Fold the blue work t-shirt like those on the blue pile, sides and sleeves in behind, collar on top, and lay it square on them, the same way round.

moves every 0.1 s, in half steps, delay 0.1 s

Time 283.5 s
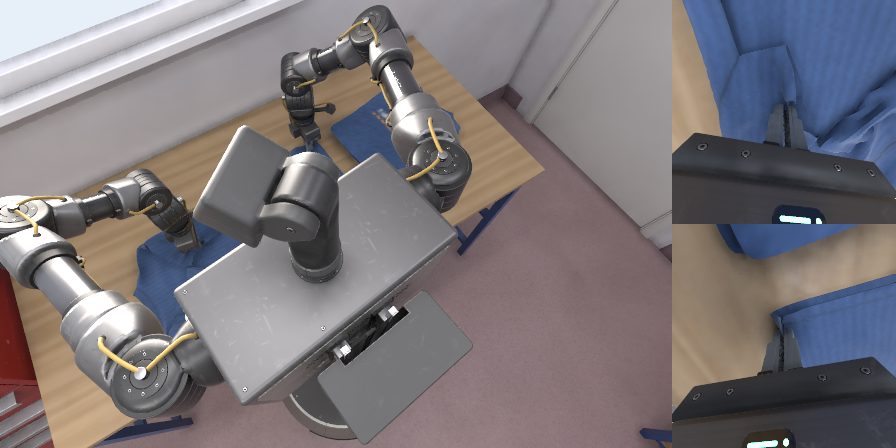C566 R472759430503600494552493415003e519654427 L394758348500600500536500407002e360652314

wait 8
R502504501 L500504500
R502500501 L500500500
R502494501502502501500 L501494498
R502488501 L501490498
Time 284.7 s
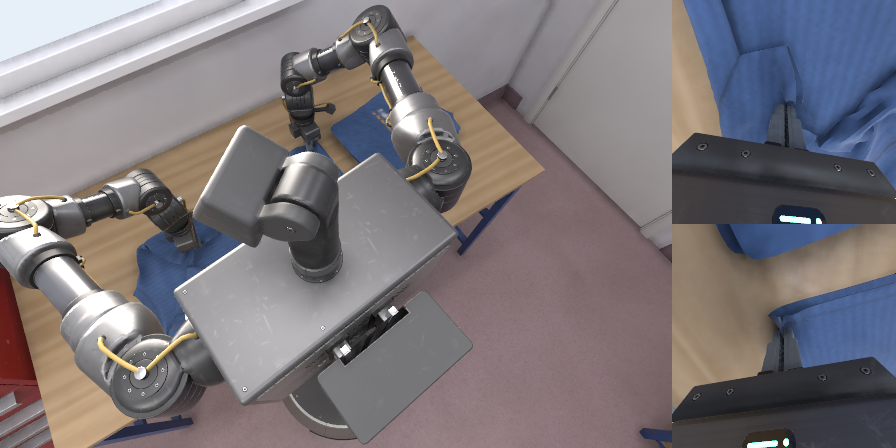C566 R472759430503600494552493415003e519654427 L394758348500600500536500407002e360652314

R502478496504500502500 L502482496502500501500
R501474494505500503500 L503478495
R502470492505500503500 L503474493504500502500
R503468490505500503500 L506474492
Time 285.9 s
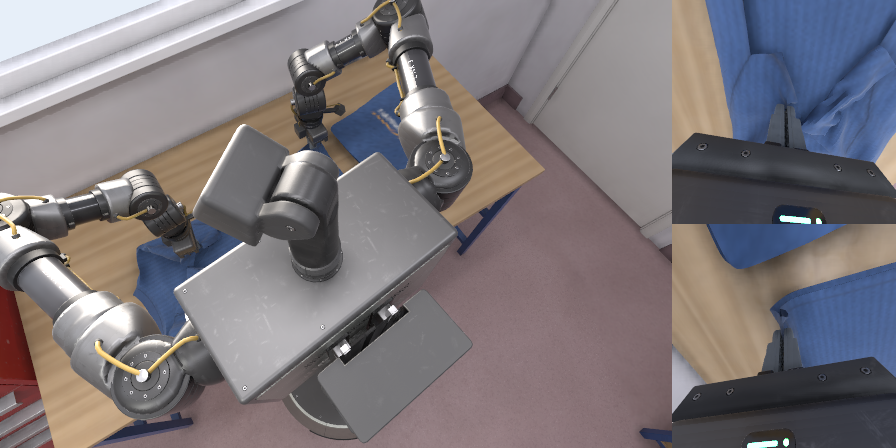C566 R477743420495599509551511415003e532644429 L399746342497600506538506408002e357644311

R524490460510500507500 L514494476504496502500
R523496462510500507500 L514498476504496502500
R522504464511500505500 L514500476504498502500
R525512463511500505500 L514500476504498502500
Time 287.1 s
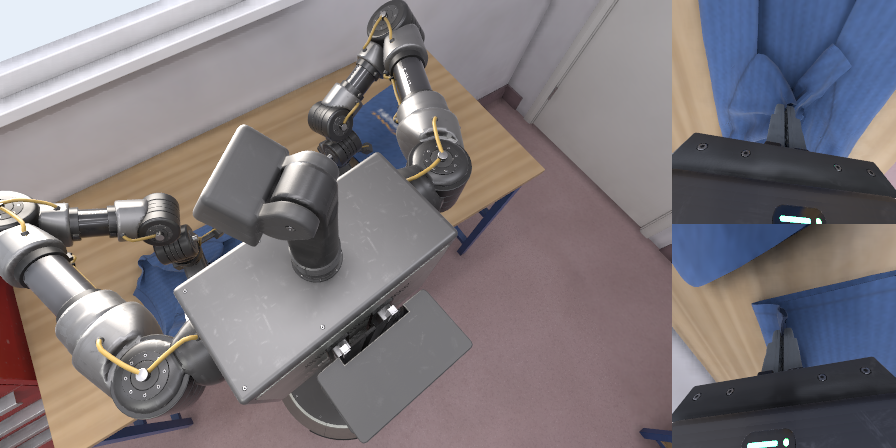C566 R490749401482594530548535420003e527655429 L406747328493599512542514411002e359648313

R512528488507500503500e472530493 L509512486
R509526491507500503500 L505512489502498501500
R505520494505500503500 L503510490502498501500
R504516495505500503500 L503508493e509502509
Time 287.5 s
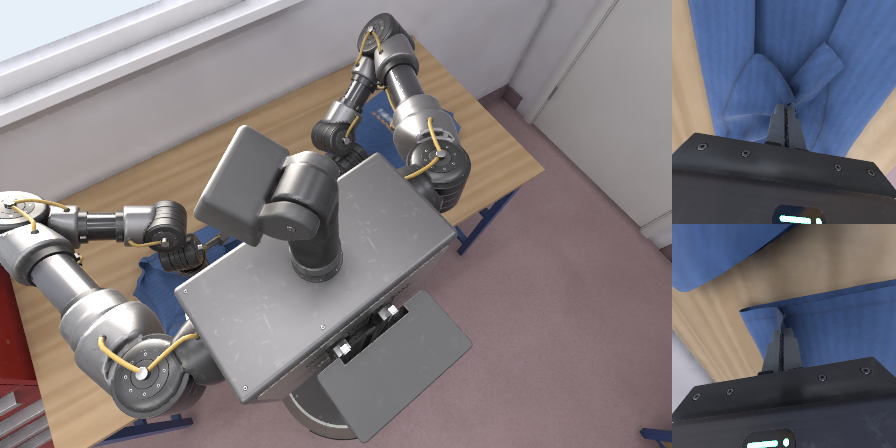C566 R492754399480592534547540421003e522661427 L408749326492599514543516411002e360651314

R504512497 L503506495e507500508
R504510497e499512497 L504504497e505502507
Le501506498
R500500500
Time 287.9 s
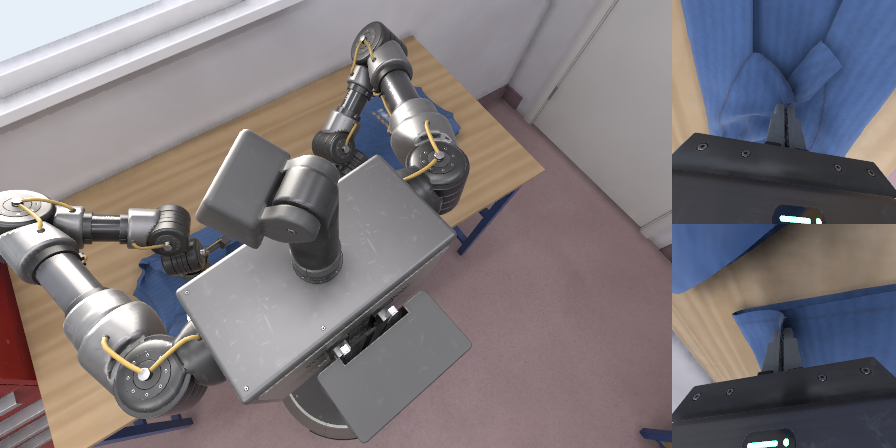C566 R493757398479591536547542422003e520663427 L408750325492599514543516411002e361651315

hold
L498500499502500501500
hold
L500500500
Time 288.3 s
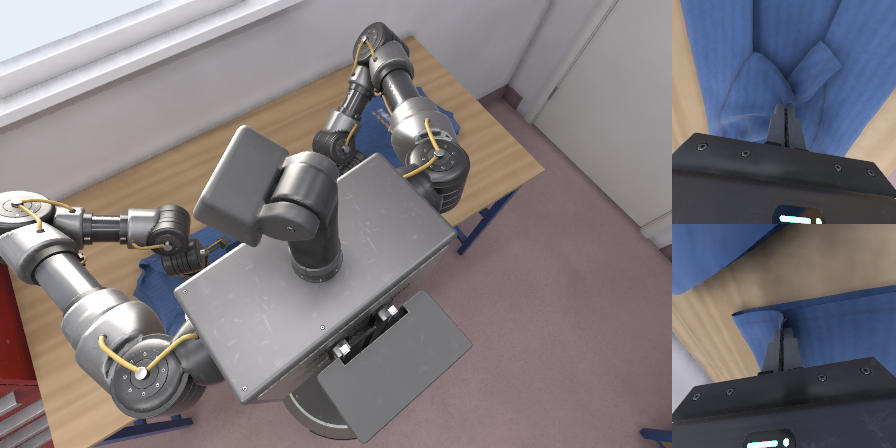C566 R493757398479591536547542422003e521663427 L408750325491599515543517412002e361651315

hold
hold
hold
R501500498 L501502498
R502498496 L503506495
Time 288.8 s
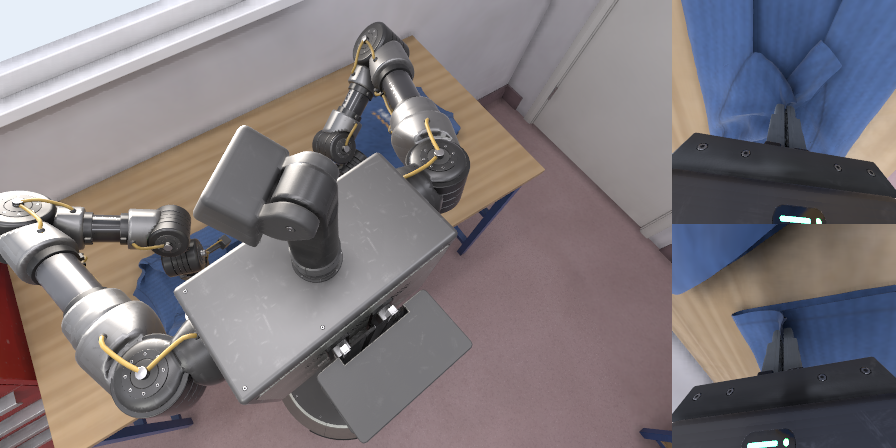C566 R493757398479591536547542422003e521663427 L408750325491599515543517412002e361651315

R503498495499500502500 L504508491
R503498495 L507510490
L506508492
R502498496498500499505 L505508494499498502514
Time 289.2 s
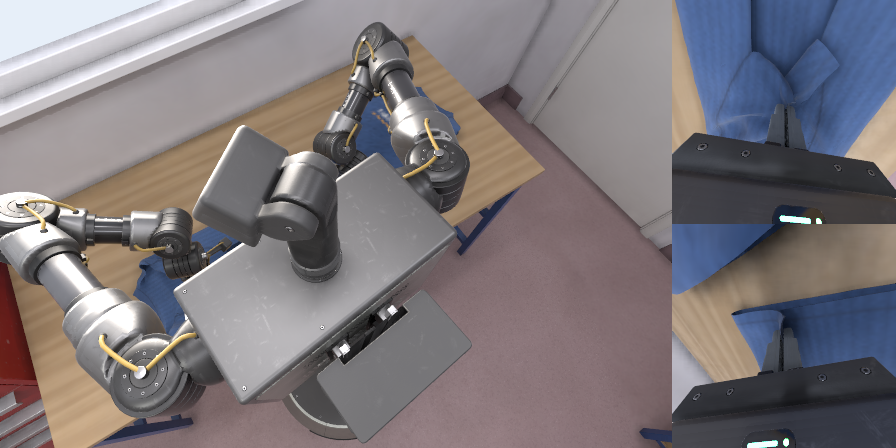C566 R493756397478591536547542422003e521663427 L409752323491599515543517411002e361654316

L503504495499498502506
R501498498498500499507 L501502498500500500510
hold
R501498498500500500508 L500498500500500500508
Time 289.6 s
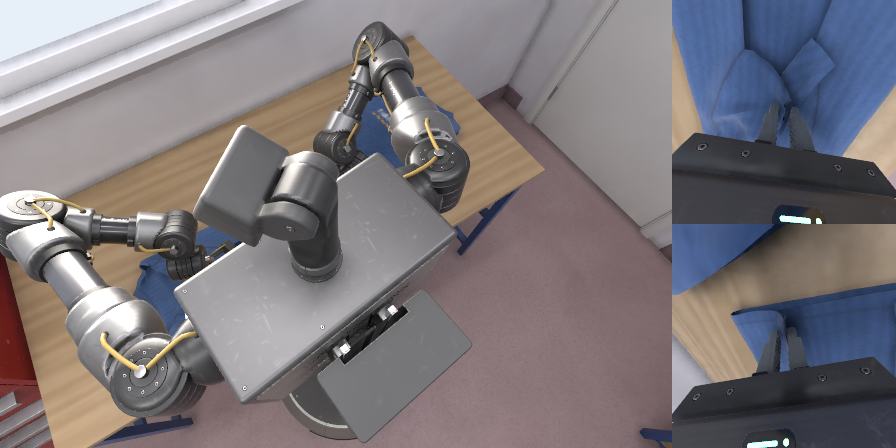C566 R493756397479591535547541422012e521663427 L410752323491599515544517412012e362654317

R501496498 L501496498
R501494498498500499506 L501494498500500500507
R502492496496500498500 L501494498
R503490495495498496503 L500492500498500499500
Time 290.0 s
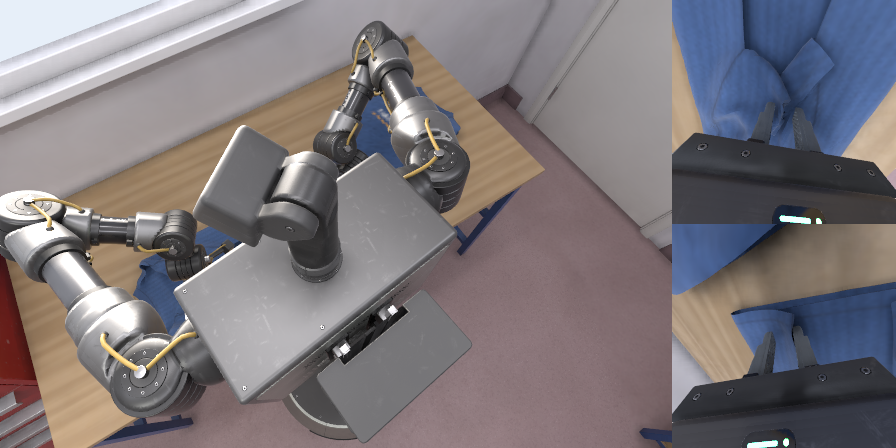C566 R493755397479592534547540421026e521662427 L410752322491599515544517412027e362654317

R503486493492498494500 L502486501496500498500
R503482493488498492500 L502480501495498496505
R504476491488498492500 L503474499495498496500
R505472489488498492504 L503470499495498497500
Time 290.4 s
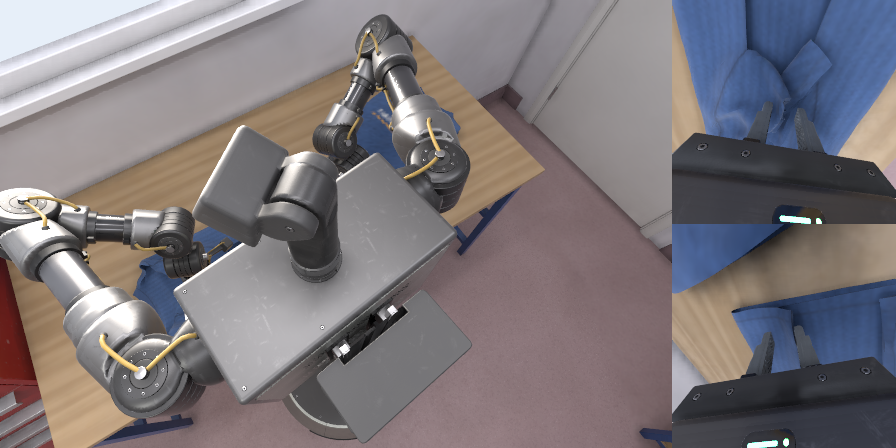C566 R494753396482594529549535420029e523659428 L410749323492599513544515412032e362651317

R504470491488496492500 L502470501495496497500
R503470493488494492500 L500470504495492496500
R498470495491486491500 L498470508495482496500
R493468497493478492500 L498470513497476496500
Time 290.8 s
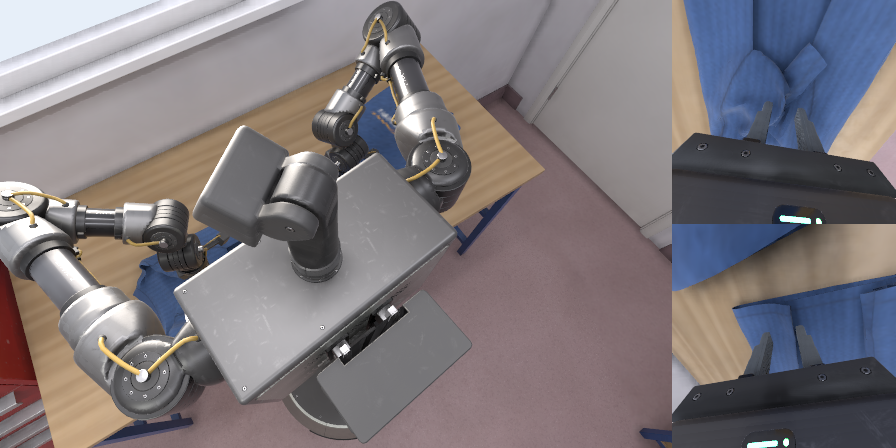C566 R495747394486597522553525419033e527652429 L410744323494599509547511413032e361645316

R486468497495474491500 L495468520497472496500
R481466498495472491500 L494468526497470496503e502454496
R475466497495472491500 L491468531497470496500
R473464496495472493500 L490468535499470497500
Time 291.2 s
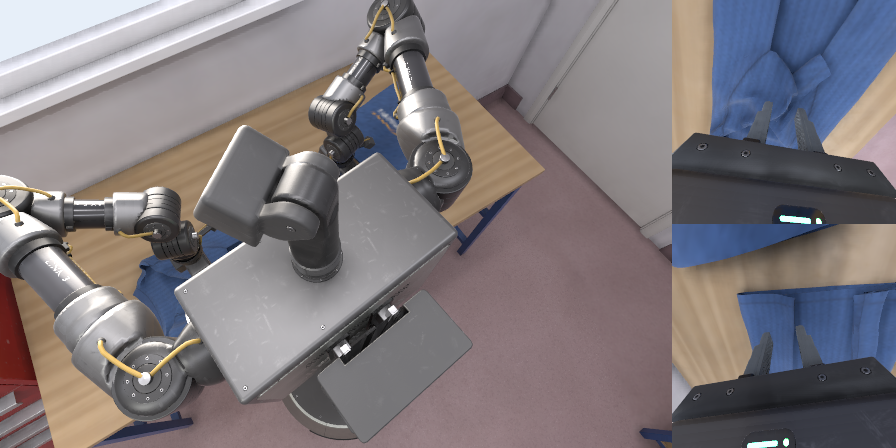C566 R492740393489598515568518429033e527643429 L409737327495600506564508424033e361635315

R470464497495474493500 L491468538499470497500
R471466495495474493500 L490470539499470497500
R470470494497474492500 L491472542498470495500
R470474494497472492500e472464493 L490476544498470495500
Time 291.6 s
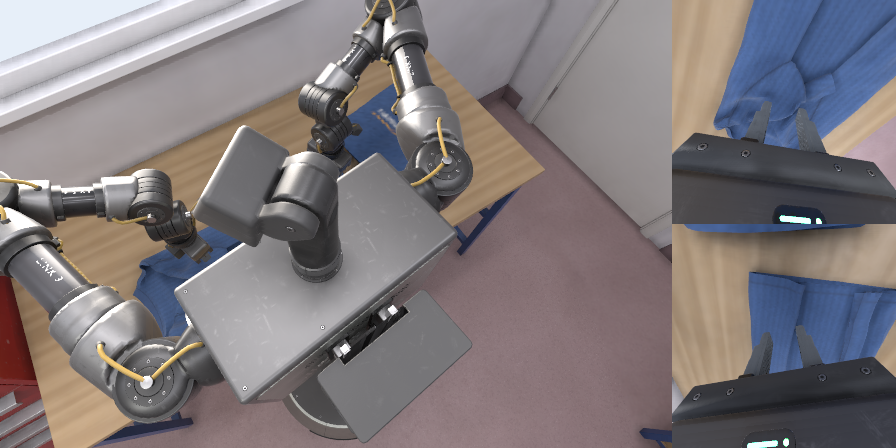C566 R486733393492599510581512442033e524637428 L407731334496600504579506438035e361629313

R470476492495472491500e473472491 L489480541499470497500
R474480494495472493500e483478494 L490482539499470497500
R477484493498470495500 L492484540501468498500
R478486494499468497500 L493486541503466499500
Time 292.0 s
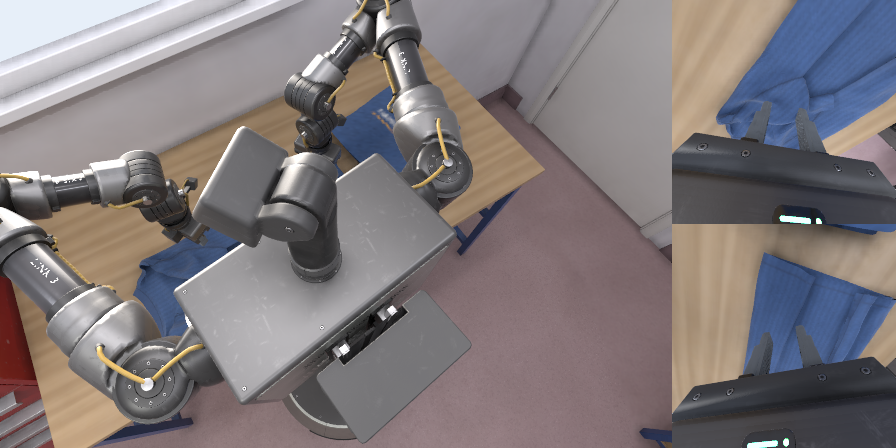C566 R481729391496600506591506459033e519632427 L405727343498600503590503456035e362627313

R478488491499466497500 L492488539503466499500
R478488491499466497500 L492488540503464499500
R476488490501466498500 L491488542503464499500
R476490490501466498500 L492490543502464501500
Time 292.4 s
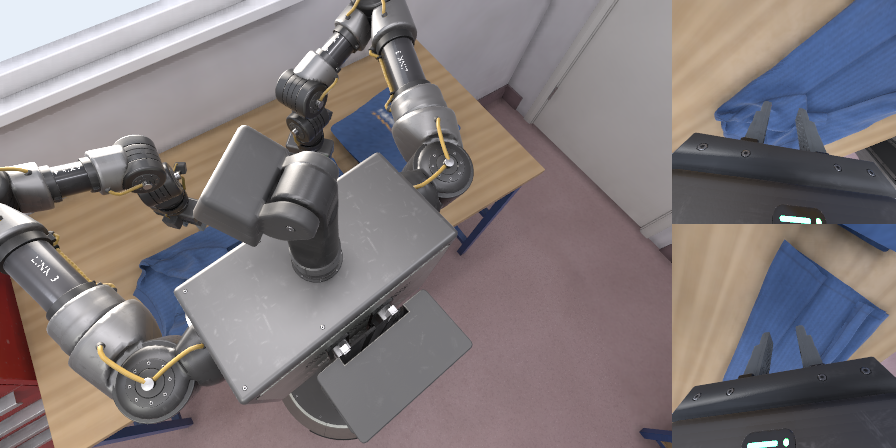C566 R476727390496600505598504481033e515630425 L404724351498600504598503479035e363626315

R478490491499466497500 L492492543502464501500
R478492490499466497503 L494492544503466499500
R478494491499468497500 L493492546503466499500
R477494489499468497500 L493494546504466500500
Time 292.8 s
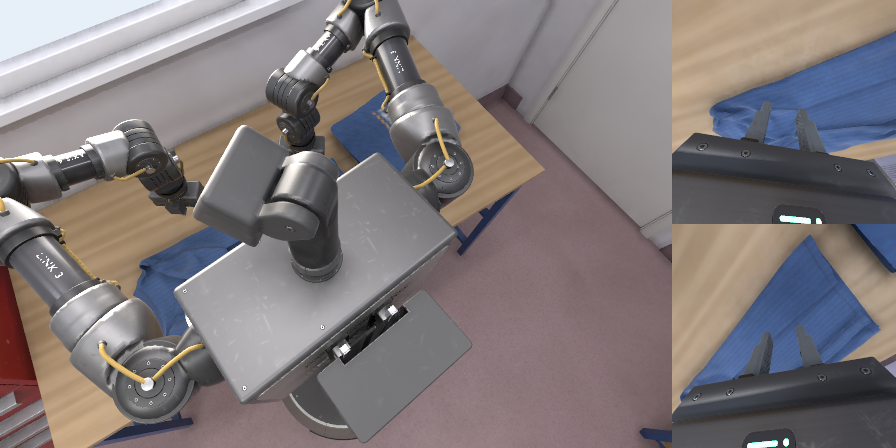C566 R473725388497600504600503501033e512629424 L402723358498600504600503499035e365626317

R478494490501468498500 L492496543502466501500e519500520
R480496490500472500500 L493498537502470501500e516498517
R486498493500480500500 L497498530502478501500
R491500496498486499500 L499498520503486499500
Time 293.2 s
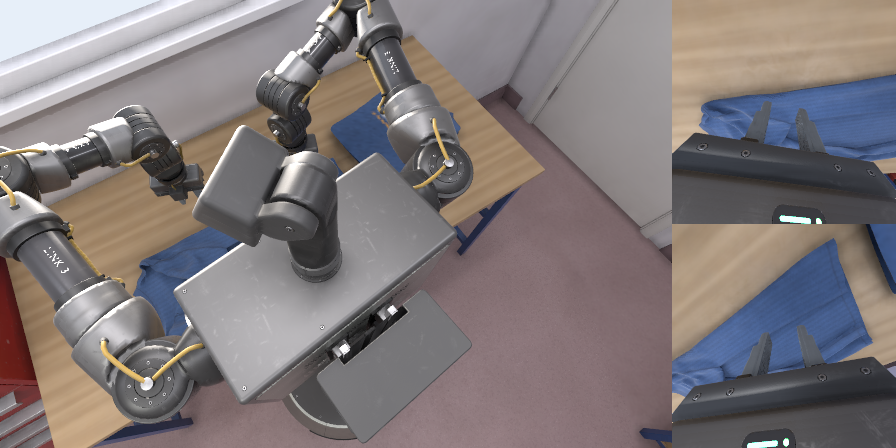C566 R468724386497600503597502523036e507629423 L401722367496600505597502524035e369626321

L499500511
R498500499500498500500 L498500504
hold
hold
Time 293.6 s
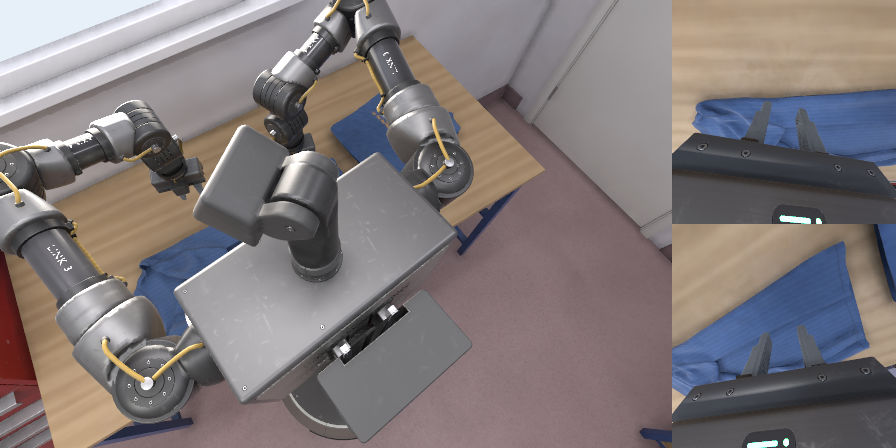C566 R467724386498600503596501528036e507629423 L401722369497600506596502528035e369627322

hold
B500500497
B500500488
B500500475
B500500463
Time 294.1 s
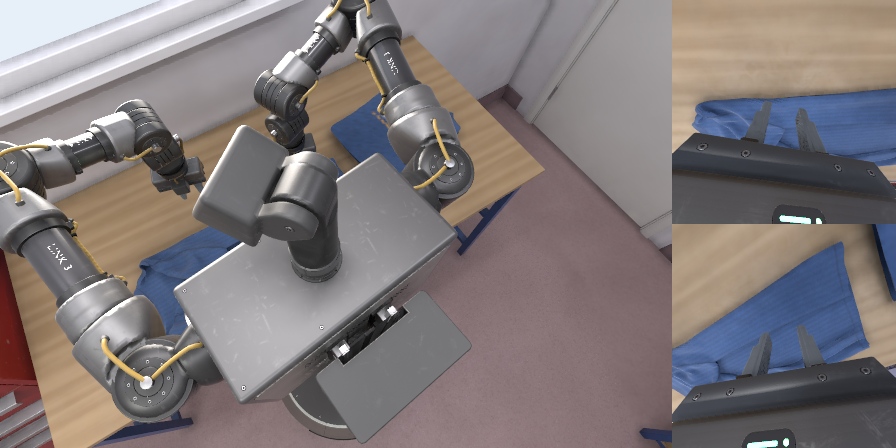C566 R469724386498600503597501525036e512629422 L402722371497600506597501526035e371627326

L505498503 B500500451
R504500500 B500500441
B500500433
L502500501 B500500428
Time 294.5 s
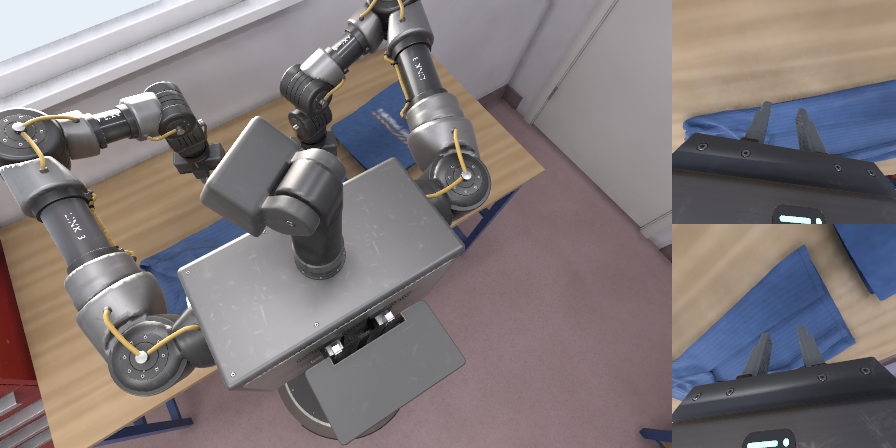C566 R486724389498600503599501510036e535629418 L418722385498600506599501511035e380627347

B500500424
R503500499 B500500423
B500500424
B500500427
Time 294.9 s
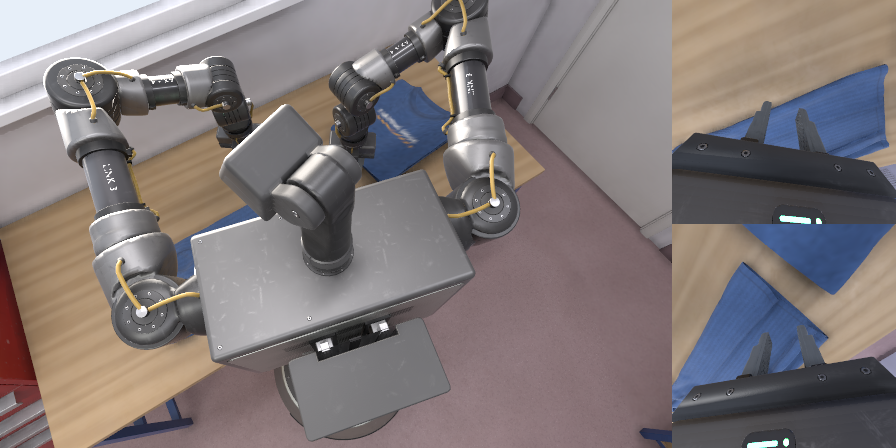C566 R511724389499600504599502488036e566629405 L443722400499600507599502488035e398627372

B500500433
B500500441
B500500448
R497498501 B500500459
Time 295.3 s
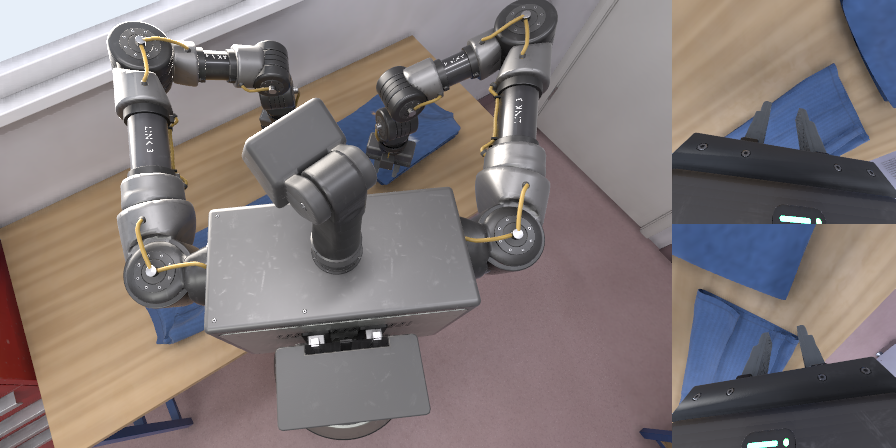C566 R531724384500600504595502469036e587629391 L467722408500600507595502469035e416627388

L498500499 B500500472
R497500501 L496500498 B500500485
R496500500 L494500499500498500500 B496500495
B483500500
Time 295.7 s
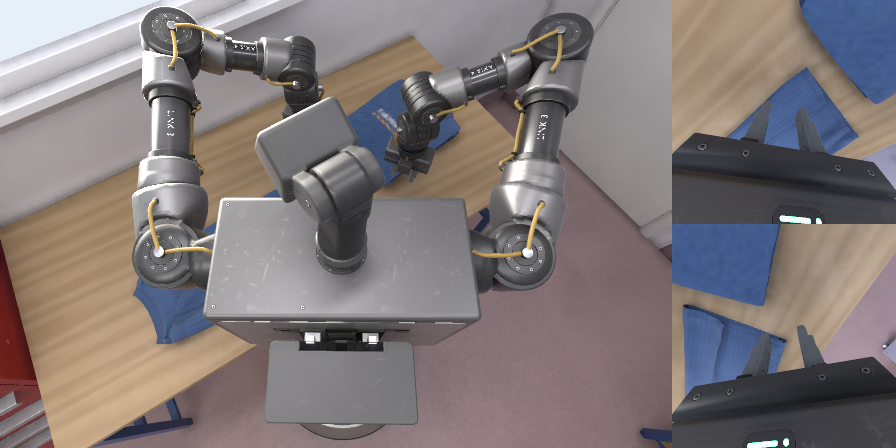C566 R539724381500600504592502462036e593629385 L477722410501600507592502462035e422627392

B468500502
B457500501
B453500500
R500496491 B458500500
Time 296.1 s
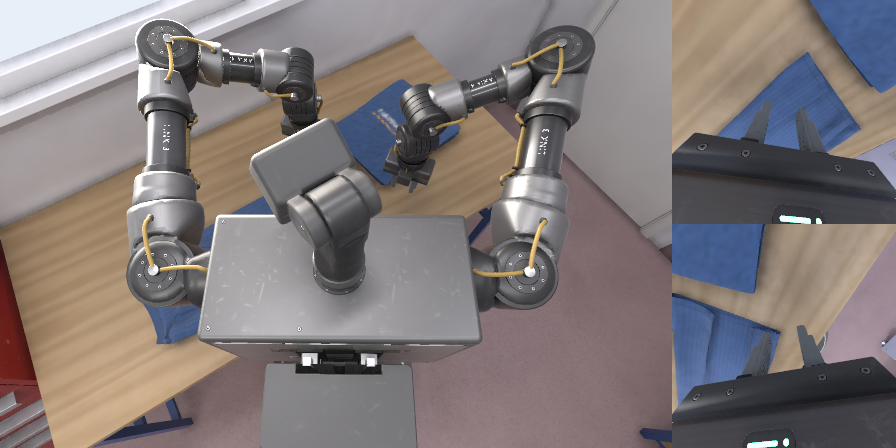C566 R538724368500600504592501462036e592629369 L476722396501600506593502463035e422627375

B473500500
hold
hold
hold
